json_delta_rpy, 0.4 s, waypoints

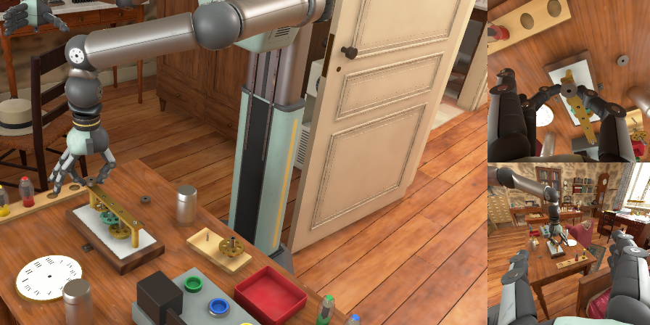R 536 -347 357, 41 91 -7, 91 -40 8, 126, tips 0 -75 145, 23 74 147, 0 74 147, -23 74 147. L 630 84 118, 0 0 -100, -91 41 0, 21, tips 0 20 144, 23 -87 141, 0 -18 146, -23 -79 145. Base. Camera 1090 978 791, -64 -57 -52, -71 70 10

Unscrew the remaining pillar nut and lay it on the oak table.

{"right": {"position": {"x": -0.2, "y": 0.5, "z": 0.9}, "rotation": {"roll": -0.1, "pitch": -0.1, "yaw": 0.0}}, "left": {"position": {"x": 0.2, "y": -0.1, "z": 0.3}, "rotation": {"roll": 0.2, "pitch": -0.1, "yaw": 45.1}, "grip": 0.05, "thumb": {"thumb_x": 0.0, "thumb_y": -7.9, "thumb_z": -2.4}, "index": {"index_x": 0.0, "index_y": 0.1, "index_z": 0.1}, "middle": {"middle_x": 0.0, "middle_y": 13.6, "middle_z": -5.0}, "ring": {"ring_x": 0.0, "ring_y": 1.0, "ring_z": 0.0}}, "base": {"forward": -0.5, "left": 0.7, "turn_left": 0.0}}
